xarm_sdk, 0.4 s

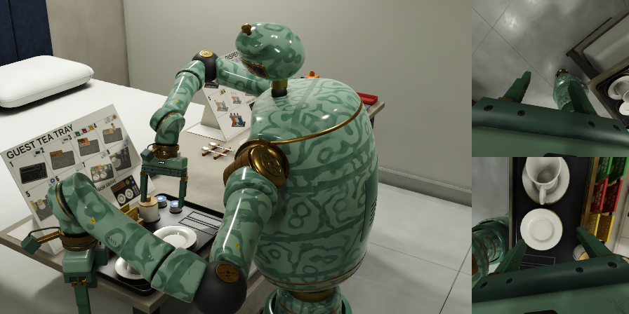R 400 57 128, -1 28 -96, 100 7 1, 94. L 329 532 197, 0 0 -100, 38 -93 0, 70. Base. Camera -199 1261 903, 28 -85 -44, -95 -31 0
right.set_servo_cartesian([400.0, 57.3, 127.6, 179.1, -16.4, 94.4])
right.set_gripper_position(726)
left.set_servo_cartesian([328.8, 531.8, 197.2, 179.7, 0.1, 22.2])
left.set_gripper_position(540)
base.move(0.0, 0.0, 0.0)

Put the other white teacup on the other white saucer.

right.set_servo_cartesian([396.3, -49.2, 124.5, 179.7, -12.9, 86.0])
left.set_servo_cartesian([328.8, 532.0, 197.2, 179.8, 0.0, 22.2])
